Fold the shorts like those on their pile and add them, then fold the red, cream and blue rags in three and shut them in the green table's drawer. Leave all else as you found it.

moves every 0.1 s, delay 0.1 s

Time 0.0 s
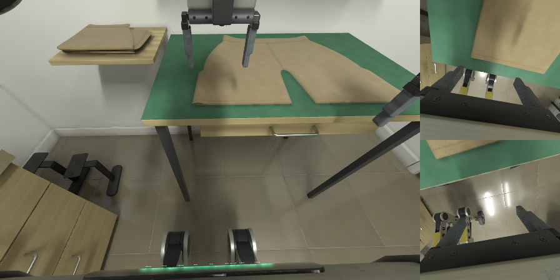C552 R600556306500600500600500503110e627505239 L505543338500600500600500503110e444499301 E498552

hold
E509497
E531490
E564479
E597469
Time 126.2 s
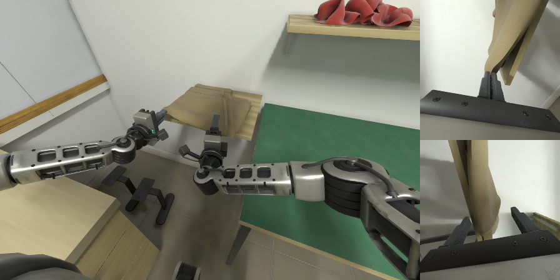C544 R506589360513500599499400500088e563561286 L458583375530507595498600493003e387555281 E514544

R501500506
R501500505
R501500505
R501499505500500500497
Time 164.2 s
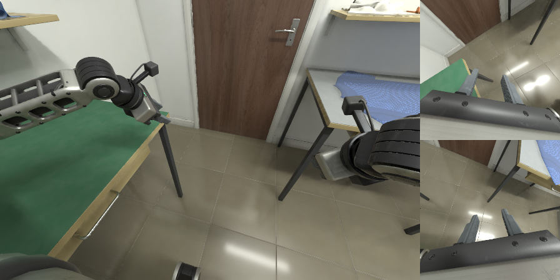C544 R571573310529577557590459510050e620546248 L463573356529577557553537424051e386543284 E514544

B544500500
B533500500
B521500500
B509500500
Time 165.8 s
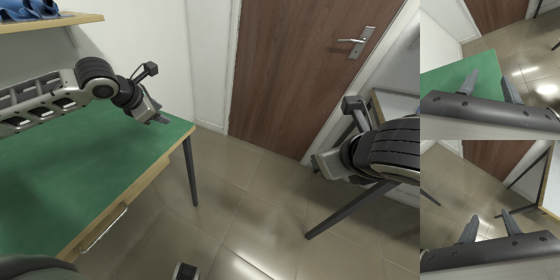C544 R571572310529577557590458510050e621546248 L463572356529577557553537424051e388543288 E514544

B517501571
B517501575
L500500500 B518501579
R499500500 B519502581
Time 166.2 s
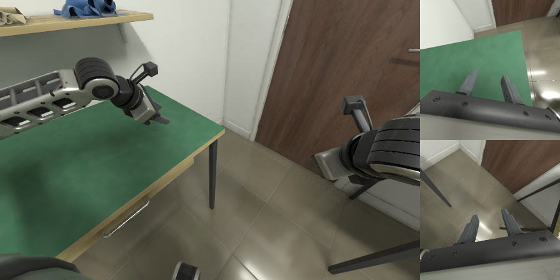C544 R571573310529577557590459510050e621546248 L463573356529577557553537424051e388543289 E514544

L499500500 B520502583
B520502585
B520501586
B520501587
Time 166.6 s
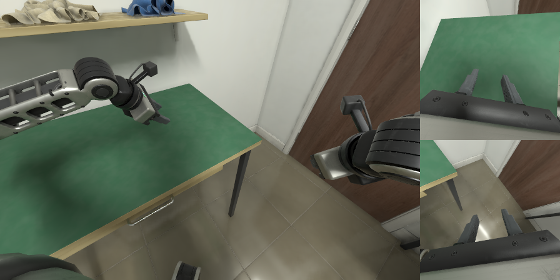C544 R571573310529577557590459510050e621546247 L462572356529577557553537424051e388543289 E514544

B520501587
B520502586
B520502585
B520502584
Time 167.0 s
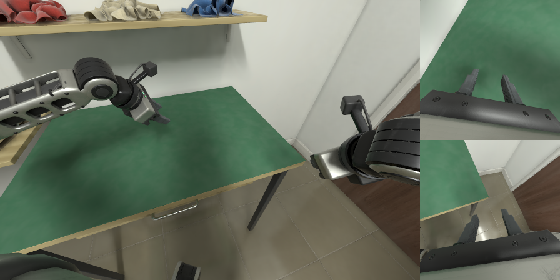C544 R571573310529577557590459510050e621546247 L462572356529577557553537424051e388543289 E514544

B519501583
B519501580
B518501576
B517501573
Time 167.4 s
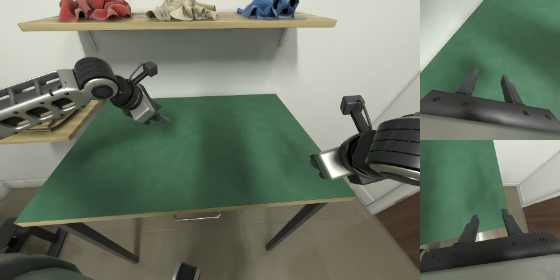C544 R571573310529577557590458509050e621546248 L462572356529577557553537424051e388543288 E514544

B516501569
B515501565
L501500500 B514501560
B513501555
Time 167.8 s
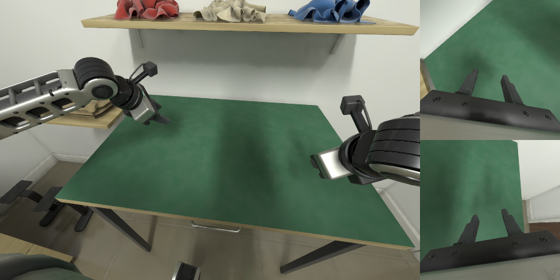C544 R571573310529577557590458510050e621546249 L462573356529577557553537424051e388543288 E514544

B512501550
R501500500 B510500544
B509500538
R501500499 L501499500 B508500531
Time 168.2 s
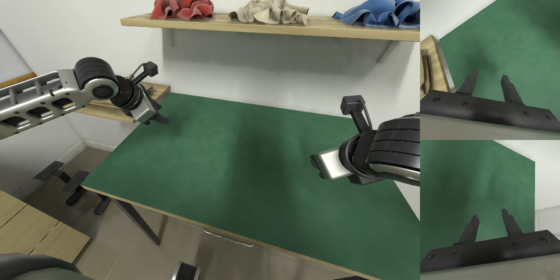C544 R571573310529577557590458510050e621546250 L463573356529577557553537424051e387543287 E514544

B506500525
B504500519
B502500512
R501500499 L501500500
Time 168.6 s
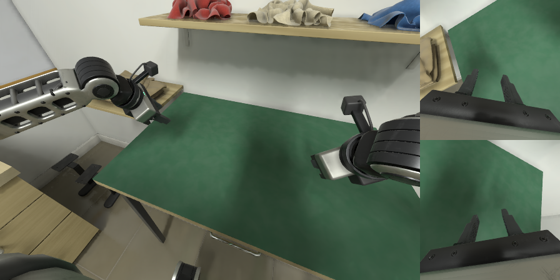C544 R571573310529577557590458509050e621546251 L463572356529577557553537424051e387543287 E514544

hold
hold
hold
hold
R500497500e500497500 L500497500e500497500
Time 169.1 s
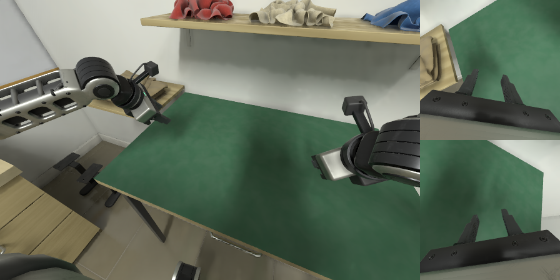C544 R572573310529577557590458509050e621546251 L463572356529577557553537424051e387543287 E514544

R500491500e500491500 L500491500e500491500
R500484500e500484500 L500484500e500484500
R500479500e500479500 L500479500e500480500
R500474500e500476501 L500474500e500477501
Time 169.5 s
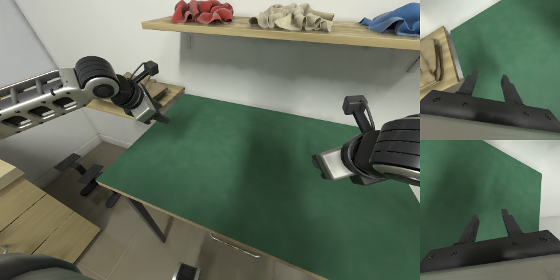C544 R572572310529577557590458509050e621546252 L463572356529577557553537424051e387543287 E514544

R500474500e500477502 L500474500e500478501
R500479500e500481501 L500479500e500481500
R500482500e500482500 L500483500e500482500
R500482500e500482500 L500481500e500481500
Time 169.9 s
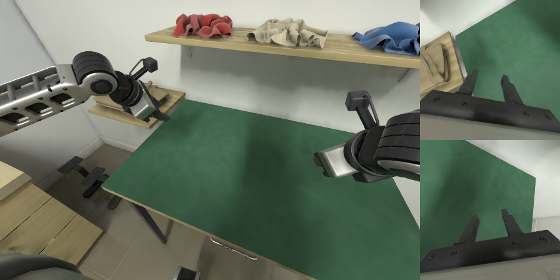C544 R572570310529577557590458509050e621545252 L463570356529577557553537424051e387542287 E514544

R500482500e500482500 L500481500e500482500
R500482500e500482500 L500482500e500482500
R500483500e500482500 L500484500e500482500
R500484500e500483500 L500484500e500483500
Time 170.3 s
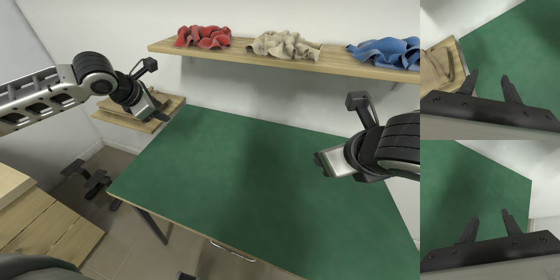C544 R572570310529577557590458509050e621545252 L463570356529577557553537424051e387543287 E514544

R500484500e500484500 L500484500e500484500
R500483500e500484500 L500483500e500484500
R500484500e500484500 L500484500e500484500
R500485500e500484500 L500484500e500484500
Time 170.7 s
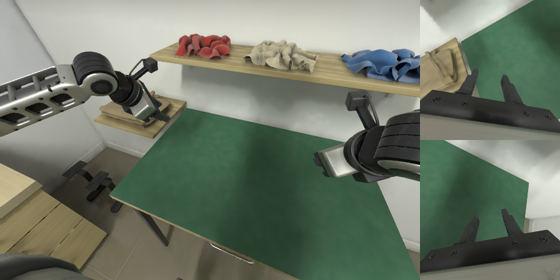C544 R572570310529577557590458509050e621545252 L463570356529577557553537424051e387542287 E514544

R500485500e500484500 L500485500e500484500
R500486500e500485499 L500486500e500485499
R500490500e500487498 L500491500e500486499
hold
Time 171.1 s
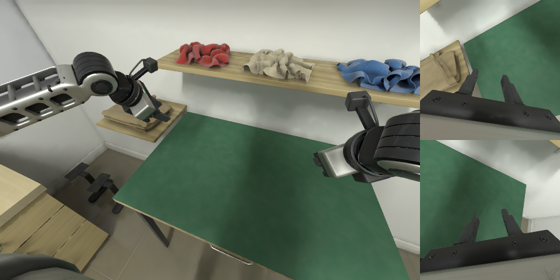C544 R572571310529577557590458510050e621545252 L463571356529577557553537424051e387543287 E514544

L500500500
hold
hold
hold
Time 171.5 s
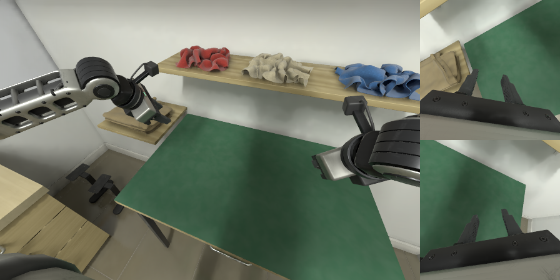C544 R572572310529577557590459510050e621546251 L463572356529577557553537424051e387543287 E514544

E495495
E477477
E454455
R500500500 E442442
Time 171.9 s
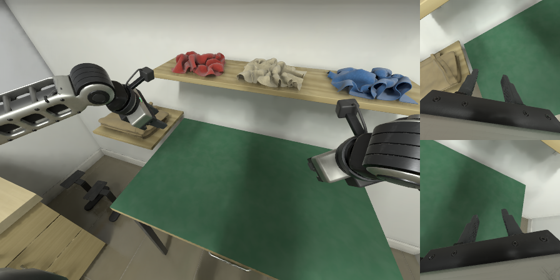C541 R568573312526577559590458514050e620547257 L457573354526577559557537426051e384544281 E511541

E452452
hold
hold
hold
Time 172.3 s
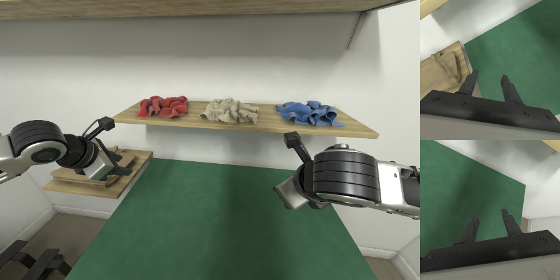C530 R551577322515577563586458531050e612551277 L434577341515577563570537439051e377548256 E501530

hold
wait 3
B502500507
B507500523
R499500501 L499500500 B511500539
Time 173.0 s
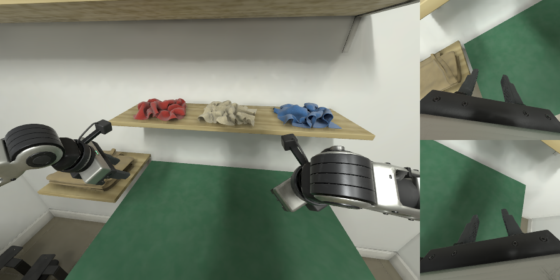C530 R550577322514577563585459531050e612551278 L434577341514577563570537439051e376548255 E500530

B513501545
L499500500 B511501537
B506500520
hold
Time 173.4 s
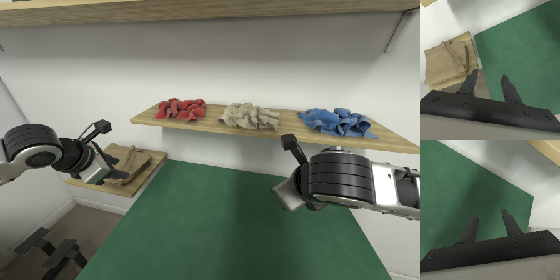C530 R550577322514577563585458531050e612551278 L433577341514577563570537439051e377548255 E500530

L502499499
R501500499 L501500500
R500500500
hold
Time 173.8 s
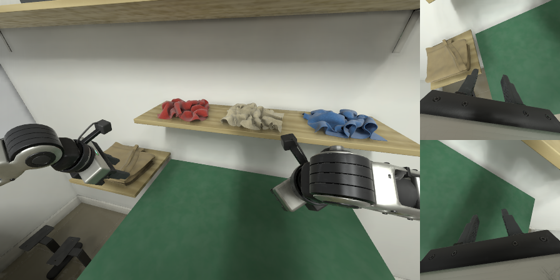C530 R550577322514577563585458531050e612551278 L434577341514577563570537439051e376548255 E500530

hold
R496494501500501501500 L501494503500499499500
R491487503500502503500 L501487506499497498500
R484478506500504505500e486486519 L502478510498495496500
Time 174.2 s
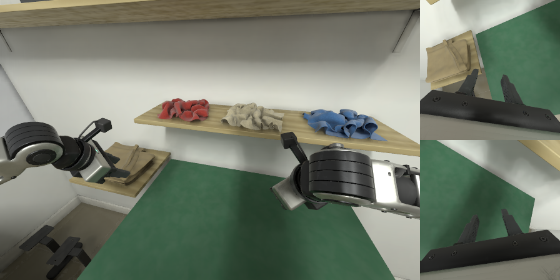C530 R549576323514577562586459530050e611551278 L434576342514576563571536440051e377548256 E500530

R478472509500505507500e483474523 L503471514497494495500
R473467512500506509500e479464524 L504467517497493494500
R471466515500507510500e479460522 L504467519497492494500
R471468517500507509500e479457517 L504469520497491493500
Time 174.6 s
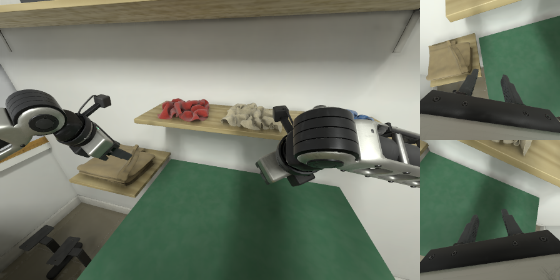C530 R539564327511578561592469523050e604541287 L435563348514578561579528446051e380547264 E500530

R470471518500507509500e479458513 L505471520497491493500
R470475519501507509500e477466511 L505475520498492494500
R469478521501506509500e474479512 L505478520498492494500
R468480524500504507500 L505480521498492495500
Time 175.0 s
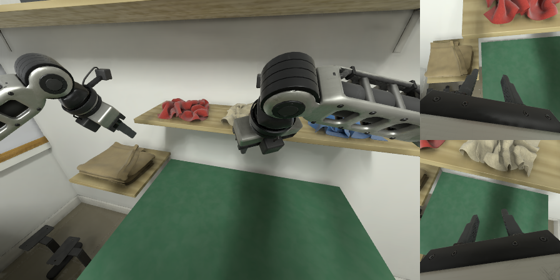C530 R527552335507579561597482513050e594524294 L437552356515579559587518455051e387545275 E500530

R467480527501503506500 L505481521498492495500
R467482530501503505500 L506483521499493495500
R467485532501503505500 L505485521499493495500
R469488534501503506500 L505489522499493496500
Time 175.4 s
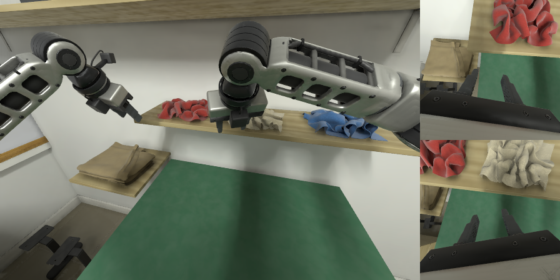C530 R513544346504579561599490507050e581520299 L439544365514580559593509464051e394541284 E500530

R471492535502502506500 L506492524499493496500
R474496537502502504500 L507496527499494496500
R476499538501501503500 L508499530500496497500
R480500539500501503500 L508500531500497498500
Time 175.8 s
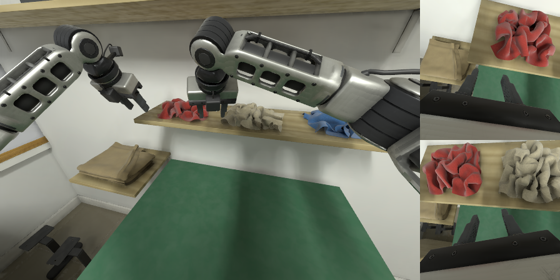C530 R500541361501579561600497503050e566519302 L442541376514580558596503473051e403537291 E500530

R484500536 L508499529500498498500
R489500528501500502500 L506499523
R493500520 L504500516500499499500
R497500510 L502500509
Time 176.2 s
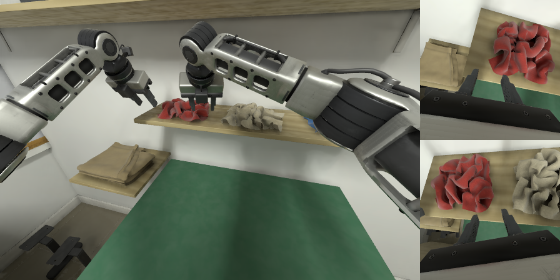C530 R494541375499579561600500502050e553519303 L445541387514580558597501475051e413534297 E500530

hold
R500500500
hold
R500501501500501500500 L500500500500500500497
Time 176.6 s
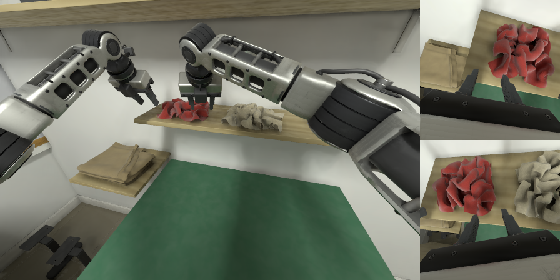C530 R494541376498579562600500503050e551519303 L445541389514580558597500476051e415533298 E500530

R500501503 L500501502500499500497
R499502504500501500500 L501501504
R500502505500501500500 L502501505501499500500
R500503506500501500495 L502502505501499500500
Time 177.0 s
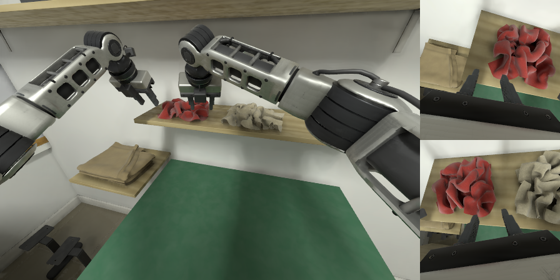C530 R493542378499579562600500501050e550519303 L445542390514580558597500477048e416533298 E500530

R499503505500501500500 L501503505500498500500
R499503505500502500500 L501503504500498500497
R500503505 L502503504
R500503505500501500500 L502503504501499500500
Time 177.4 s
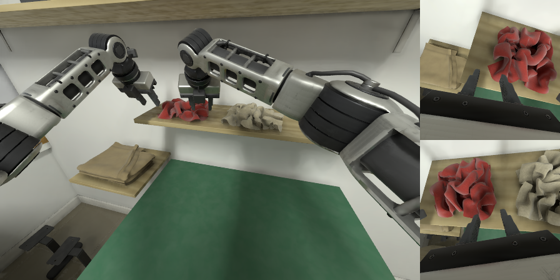C530 R493543380501579561600500499045e547520303 L446543391512580559598500479045e417533299 E500530

R499503505500501500500 L502503505501498500500
R499503505 L501503505
R500503505500501500497 L501503505500498499500
R500504505500502500500 L502503504500498499497
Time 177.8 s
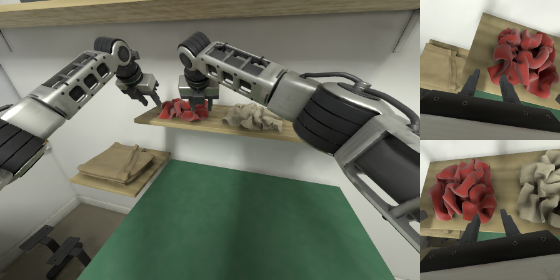C530 R493544382501579561600500498045e545520302 L446544394511579560598500481045e419533300 E500530

R500504504 L502503504
R500504503500501500500 L500504504501499500500
R501504503500501500500 L500504504
R500505504500502500500 L501505503500498500500
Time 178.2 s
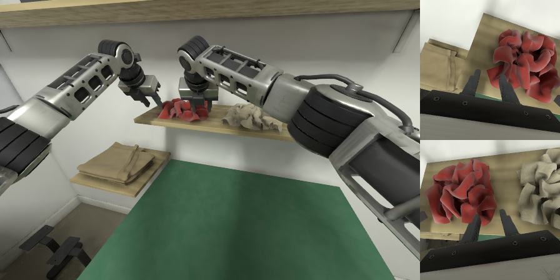C530 R493546384503579561600500496042e543521302 L447546395510579561599500483042e420533300 E500530

R500505504 L501505503
R500504503501501500500 L501505504500498500500
R501504504 L501504504
R501505503500501500500 L501505503
